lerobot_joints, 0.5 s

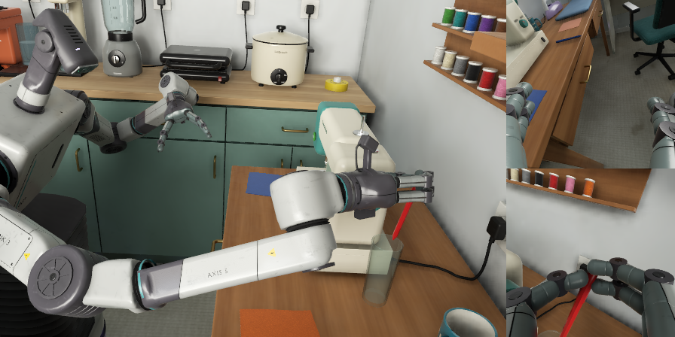R joints 105 36 -39 47 -78 35 -153, 1001 -328 290, 90 43 -4, 42 -86 28, 0, tips 0 -11 129, 12 5 131, -12 8 131. L joints 27 51 21 126 -70 80 -153, 520 220 110, 28 -85 -45, -93 -12 -34, 126, tips 0 75 145, 12 -74 147, -12 -74 147. Torso joints 28. Camera 710 -946 596, 2 90 -44, 100 1 6
{"right_j1.pos": 104.6, "right_j2.pos": 35.8, "right_j3.pos": -39.3, "right_j4.pos": 47.5, "right_j5.pos": -78.1, "right_j6.pos": 35.1, "right_j7.pos": -152.8, "right_grip.pos": 0, "right_thumb_x.pos": 0.0, "right_thumb_y.pos": -11.0, "right_thumb_z.pos": 129.4, "right_index_x.pos": 11.5, "right_index_y.pos": 4.9, "right_index_z.pos": 131.0, "right_middle_x.pos": -11.5, "right_middle_y.pos": 7.8, "right_middle_z.pos": 130.8, "left_j1.pos": 27.3, "left_j2.pos": 50.6, "left_j3.pos": 21.1, "left_j4.pos": 126.0, "left_j5.pos": -70.4, "left_j6.pos": 80.1, "left_j7.pos": -153.5, "left_grip.pos": 100, "left_thumb_x.pos": 0.0, "left_thumb_y.pos": 75.2, "left_thumb_z.pos": 145.4, "left_index_x.pos": 11.5, "left_index_y.pos": -74.1, "left_index_z.pos": 146.5, "left_middle_x.pos": -11.5, "left_middle_y.pos": -74.1, "left_middle_z.pos": 146.5, "t1.pos": 28.4}

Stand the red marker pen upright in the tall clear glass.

{"right_j1.pos": 94.8, "right_j2.pos": 36.6, "right_j3.pos": -36.9, "right_j4.pos": 53.4, "right_j5.pos": -76.0, "right_j6.pos": 30.1, "right_j7.pos": -156.7, "right_grip.pos": 0, "right_thumb_x.pos": 0.0, "right_thumb_y.pos": -6.1, "right_thumb_z.pos": 126.5, "right_index_x.pos": 11.5, "right_index_y.pos": 4.3, "right_index_z.pos": 130.8, "right_middle_x.pos": -11.5, "right_middle_y.pos": 0.8, "right_middle_z.pos": 126.0, "left_j1.pos": 27.3, "left_j2.pos": 50.7, "left_j3.pos": 21.0, "left_j4.pos": 125.8, "left_j5.pos": -70.3, "left_j6.pos": 80.1, "left_j7.pos": -153.6, "left_grip.pos": 100, "left_thumb_x.pos": 0.0, "left_thumb_y.pos": 75.2, "left_thumb_z.pos": 145.4, "left_index_x.pos": 11.5, "left_index_y.pos": -74.1, "left_index_z.pos": 146.5, "left_middle_x.pos": -11.5, "left_middle_y.pos": -74.1, "left_middle_z.pos": 146.5, "t1.pos": 28.2}
